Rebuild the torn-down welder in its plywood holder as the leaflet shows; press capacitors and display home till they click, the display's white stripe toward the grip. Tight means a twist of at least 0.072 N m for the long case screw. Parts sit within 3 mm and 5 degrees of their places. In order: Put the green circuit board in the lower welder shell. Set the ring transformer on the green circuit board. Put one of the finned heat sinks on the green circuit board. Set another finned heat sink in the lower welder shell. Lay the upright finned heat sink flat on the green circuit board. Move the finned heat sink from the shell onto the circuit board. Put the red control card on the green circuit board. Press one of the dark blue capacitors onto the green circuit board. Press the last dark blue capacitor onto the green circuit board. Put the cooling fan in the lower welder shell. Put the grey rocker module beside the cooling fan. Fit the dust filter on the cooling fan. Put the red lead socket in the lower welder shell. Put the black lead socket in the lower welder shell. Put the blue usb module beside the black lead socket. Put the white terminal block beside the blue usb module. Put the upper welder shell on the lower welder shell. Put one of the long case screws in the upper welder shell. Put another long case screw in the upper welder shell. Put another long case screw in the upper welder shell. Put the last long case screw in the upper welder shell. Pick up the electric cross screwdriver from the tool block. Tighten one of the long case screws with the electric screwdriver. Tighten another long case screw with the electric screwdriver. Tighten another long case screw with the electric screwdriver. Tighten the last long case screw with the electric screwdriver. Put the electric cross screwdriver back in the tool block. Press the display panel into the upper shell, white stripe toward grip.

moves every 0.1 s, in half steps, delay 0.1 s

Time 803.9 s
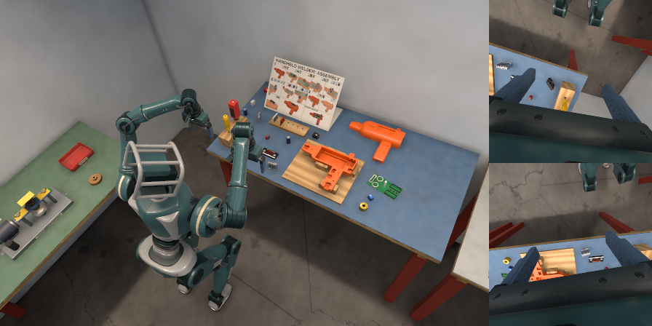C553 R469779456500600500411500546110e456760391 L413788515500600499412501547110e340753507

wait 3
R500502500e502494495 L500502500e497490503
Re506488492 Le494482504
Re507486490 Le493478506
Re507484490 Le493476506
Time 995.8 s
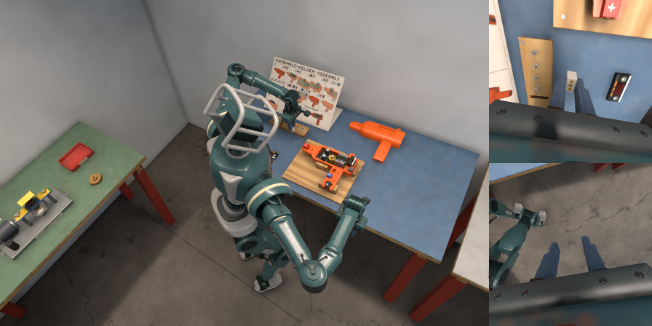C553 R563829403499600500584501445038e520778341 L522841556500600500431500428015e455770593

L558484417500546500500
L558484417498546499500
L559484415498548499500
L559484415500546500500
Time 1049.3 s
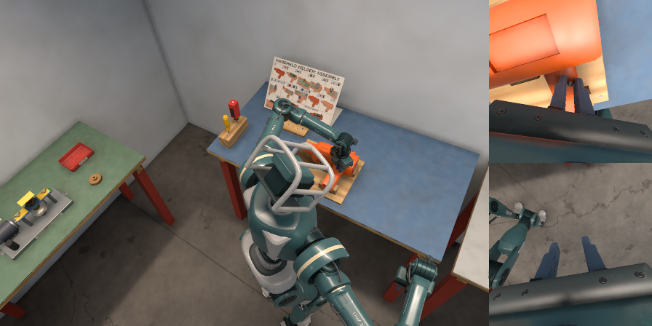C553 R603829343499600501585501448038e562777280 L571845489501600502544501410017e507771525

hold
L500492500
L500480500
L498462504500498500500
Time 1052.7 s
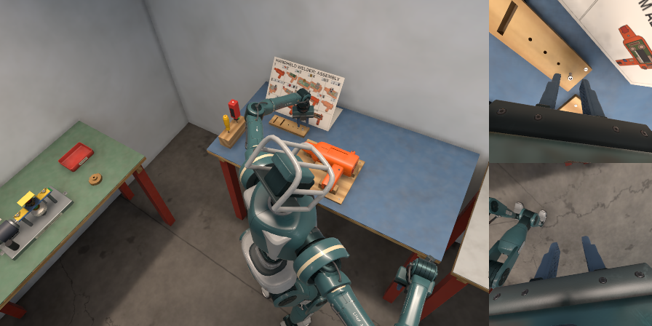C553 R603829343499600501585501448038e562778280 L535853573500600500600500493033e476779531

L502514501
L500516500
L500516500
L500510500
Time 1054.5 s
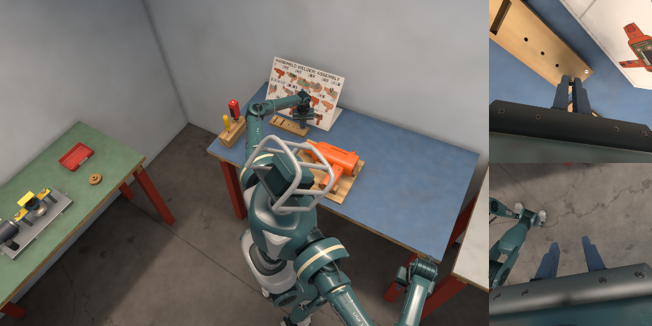C553 R603829343499600501585501448038e562778280 L535857572499600500600501493008e476780531

L502410492500526500500
L504410482500532500500
L512420461500536500500
L518438437499536502500
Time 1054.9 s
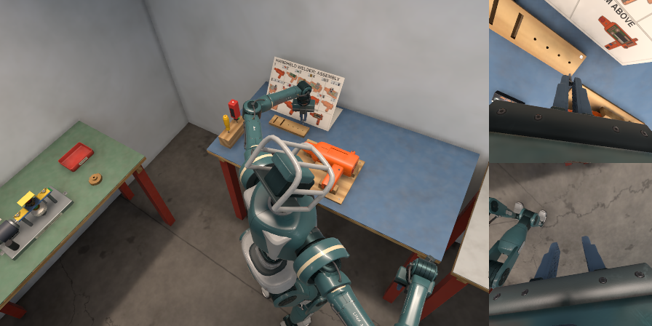C553 R603829343499600501585501448038e562778280 L536837571500600501597500476008e473774530

L522460419499538502500
L526478412499538502500
L527490409498536499500
L527494404498536499500
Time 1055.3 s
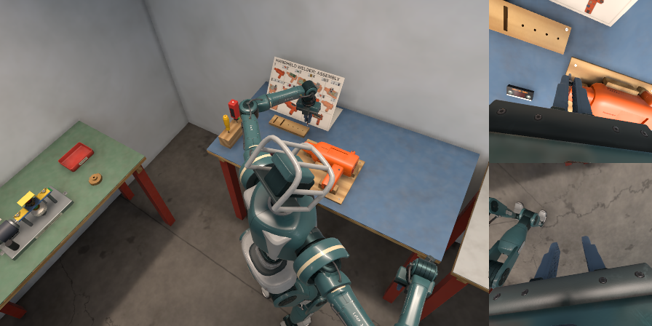C553 R603829343499600501585501448038e562778280 L540828557499600501588501453008e470772530

L526496406498536499500e509490500
L526496406497536501500
L528496407499536502500
L529496405500538500500
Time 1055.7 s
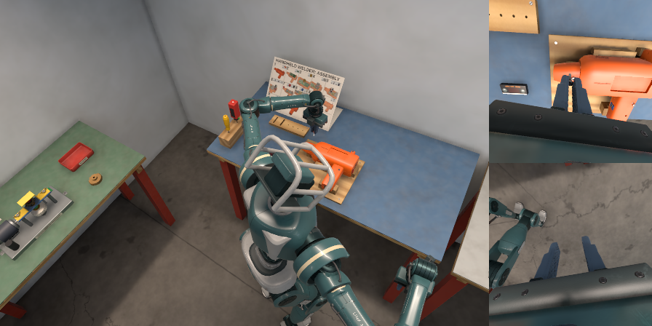C553 R603829343499600501585501448038e562777280 L547826534500600500570500429008e471771530

L528494407498538499500
L526494408498536499500
L526496406498536499500e546480496
L528496407500536500500
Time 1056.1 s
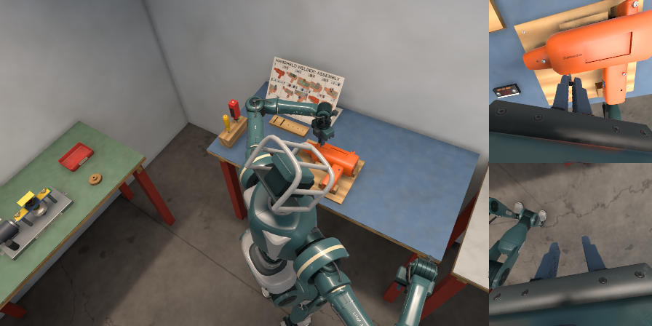C553 R603829343499600501585501448038e562778280 L553825514500600500547500412008e479769530

L527494409500536500500
L526496408498536499500
L527502409498536499500
L525510414500536500500e571486479
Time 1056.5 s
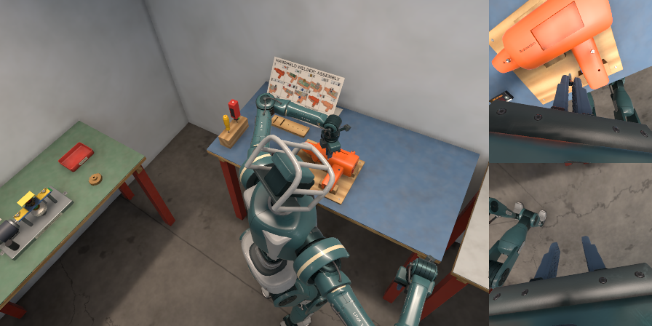C553 R603829343499600501585501448038e562777280 L559824494500600500522500402008e492765528

L519524434500532500500
L513536460498524499500
L506540483498518499500
L502532496500512500500
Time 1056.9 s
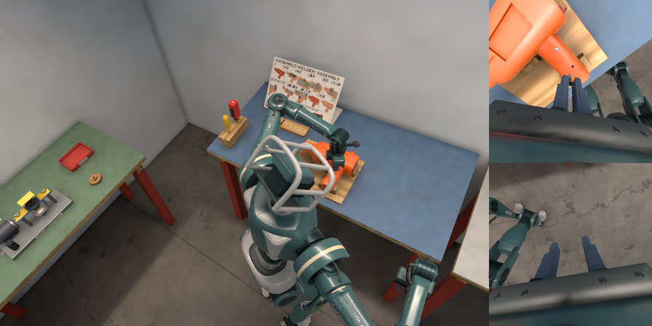C553 R603829343499600501585501448038e562778280 L563829479500600500499500400008e503764525

L500518500500508500500
hold
hold
hold
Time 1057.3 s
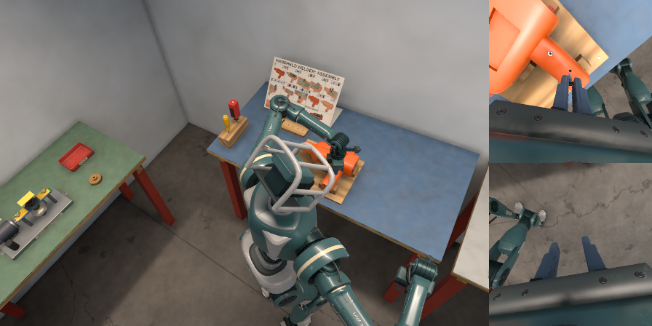C553 R603829343499600501585501448038e562778280 L563833479500600500492500400008e505766525

hold
L500510500497500501500
L500520500
L499520502
L500514500498498499500
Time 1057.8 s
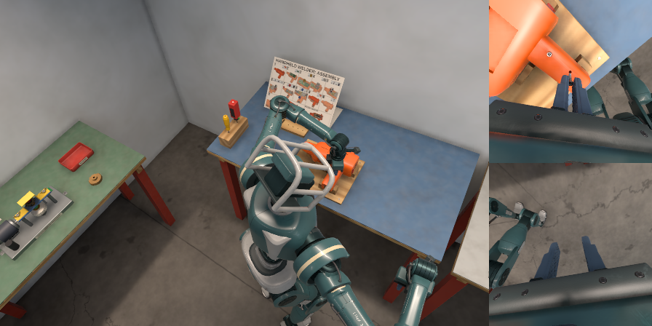C553 R603829343499600501585501448038e562778280 L563836479499600499492498400008e505767525

L500512500
L500510500500500500500
L500506500
hold
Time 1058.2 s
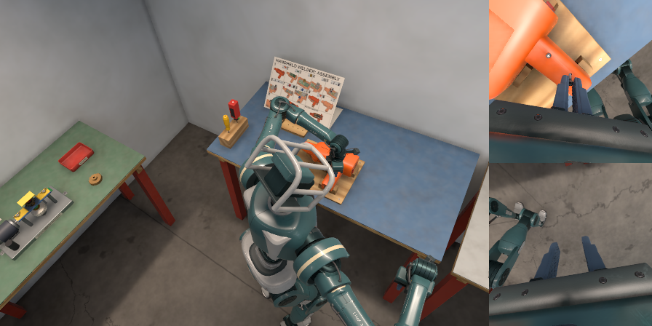C553 R603829343499600501585501448038e562778280 L563838479500600498493498400008e504769525

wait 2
L500510500
L500520500
L500526500
L500524500
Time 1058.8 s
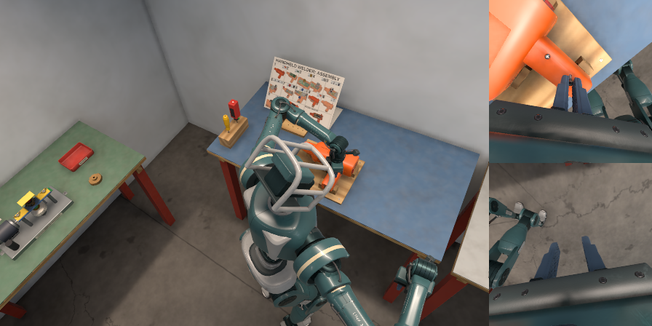C553 R603829343499600501585501448038e562778280 L563841479499600498493498400008e505770525

L500520500
L500514500
L500506500
hold
